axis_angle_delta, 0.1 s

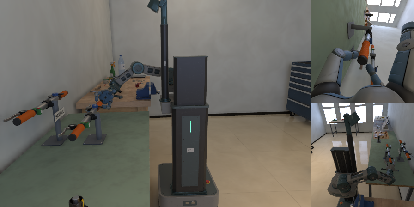R -268 590 131, -97 18 -14, 1 63 78, 38, tips 0 -28 157, 124 0 138, 0 29 158, -124 0 138. Base. Camera -1697 256 496, 97 -1 -26, -2 -100 -2

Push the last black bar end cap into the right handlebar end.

position: 0.0 0.0 0.0; gripper: 3.1; thumb: 0.0 0.5 0.0; middle: 0.0 -0.6 0.0; ring: 0.0 0.0 0.0
